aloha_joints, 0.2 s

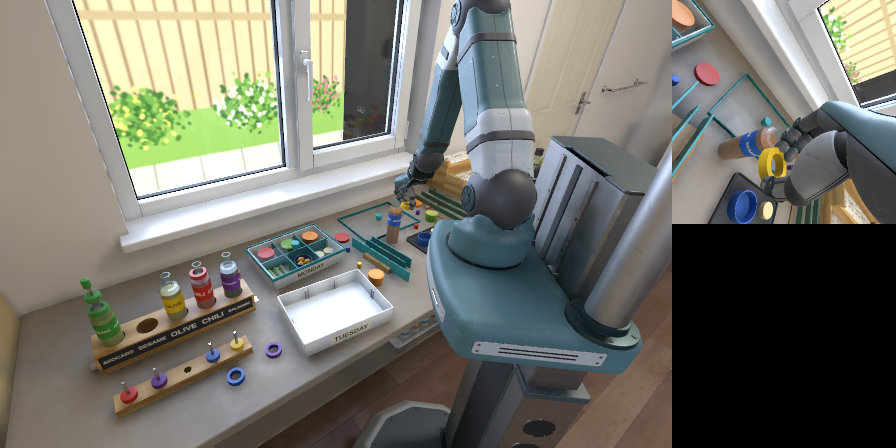R joints 78 32 132 -24 -27, 154 -460 986, -24 -16 -96, 54 -84 0, 31, tips 15 24 124, 21 72 125, 4 70 125. Torso joints 768. Base. Camera 281 555 1518, 9 -84 -53, -99 -11 2
[1.367, 0.560, 2.300, -0.422, -0.463, 0.33, 0.015, 0.024, 0.124, 0.021, 0.072, 0.125, 0.004, 0.070, 0.125, 0.768, 0.000, 0.000, 0.000]

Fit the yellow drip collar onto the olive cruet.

[1.228, 0.517, 2.373, -0.446, -0.451, 0.18, 0.016, 0.037, 0.121, 0.021, 0.062, 0.123, 0.005, 0.066, 0.124, 0.768, 0.000, 0.000, 0.000]
